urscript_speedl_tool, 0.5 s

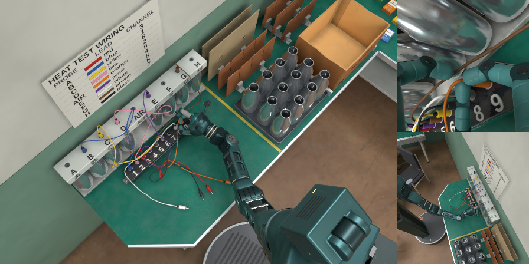R -71 1425 668, -73 45 51, 37 89 -25, 9, tips 0 -21 137, 8 5 134, -7 4 134. Base. Camera 1505, 1 92 39, 100 -1 0

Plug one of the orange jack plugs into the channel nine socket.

speedl(in_tool([0.000, -0.008, -0.007, 0.00, 0.00, 0.00]), a=5)
rq_move(200)
set_thumb([0.000, -0.002, 0.001])
set_index([0.036, 0.020, 0.008])
set_middle([-0.036, 0.021, 0.007])
set_base([0.000, 0.000, 0.000])
